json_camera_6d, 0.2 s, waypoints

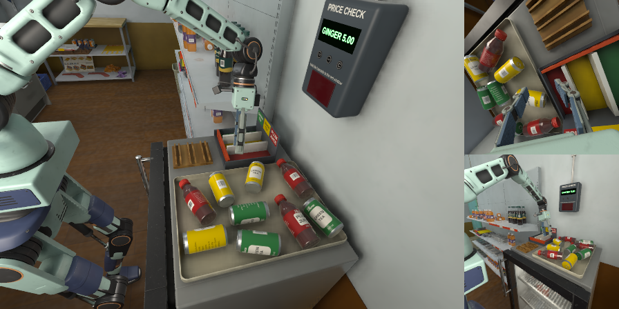R 21 -36 718, -8 93 37, -6 -38 92, 67. Base. Camera 536, 5 -77 -64
{"arm": {"position": [0.021, -0.036, 0.718], "rotation": [-0.995, -0.046, -0.086, -0.063, -0.377, 0.924], "gripper": 0.067}, "base": [0.000, 0.000, 0.000]}

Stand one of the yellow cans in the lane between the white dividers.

{"arm": {"position": [0.031, -0.023, 0.703], "rotation": [-0.899, 0.054, -0.434, -0.430, -0.292, 0.854], "gripper": 0.067}, "base": [0.000, 0.000, 0.000]}
